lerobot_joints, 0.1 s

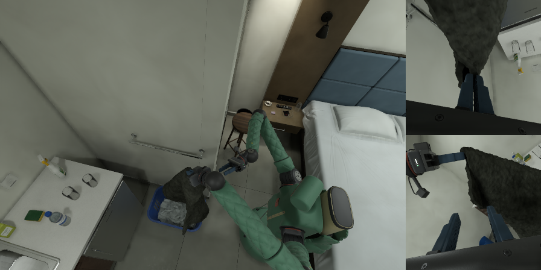R joints 125 45 -79 125 55 -43 110, 610 23 1352, 70 71 1, 55 -54 -64, 45. L joints 165 26 -137 83 -36 54 173, 782 119 1444, 65 -36 -67, 61 77 18, 4. Torso joints 431. Camera 647 526 2362, 11 -58 -81, -97 -24 4
{"right_j1.pos": 124.5, "right_j2.pos": 45.3, "right_j3.pos": -78.8, "right_j4.pos": 124.8, "right_j5.pos": 55.0, "right_j6.pos": -43.2, "right_j7.pos": 110.3, "right_grip.pos": 41, "left_j1.pos": 164.6, "left_j2.pos": 25.9, "left_j3.pos": -136.5, "left_j4.pos": 82.7, "left_j5.pos": -35.6, "left_j6.pos": 53.6, "left_j7.pos": 173.0, "left_grip.pos": 4, "t1.pos": 431.1}

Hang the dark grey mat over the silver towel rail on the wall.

{"right_j1.pos": 126.4, "right_j2.pos": 40.0, "right_j3.pos": -80.6, "right_j4.pos": 121.0, "right_j5.pos": 55.7, "right_j6.pos": -49.4, "right_j7.pos": 113.3, "right_grip.pos": 36, "left_j1.pos": 164.7, "left_j2.pos": 26.0, "left_j3.pos": -136.4, "left_j4.pos": 82.8, "left_j5.pos": -35.6, "left_j6.pos": 53.1, "left_j7.pos": 173.0, "left_grip.pos": 0, "t1.pos": 431.0}
